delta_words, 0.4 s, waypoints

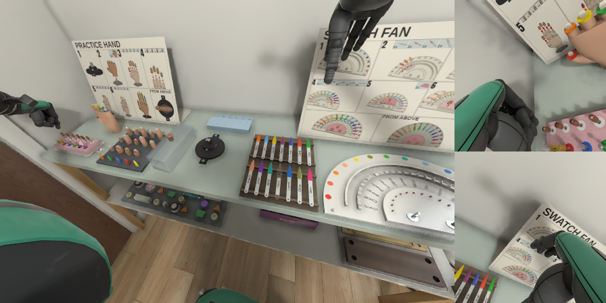R 200 145 370, 0 100 0, 41 0 91, 96, tips 15 -12 123, 21 106 124, 4 106 125, -13 107 122, -28 104 102. L -677 322 506, -17 98 7, 6 8 -99, 0, tips 23 -46 82, 17 -49 125, 6 -45 78, -10 -41 68, -22 -38 64. Camera 402, -7 71 70, 100 10 0

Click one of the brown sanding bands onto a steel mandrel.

R right 0 tipaway 0 L left 1 down 8 near 3 ccw 1t498502498i500501500m500500497r500500499l501500497
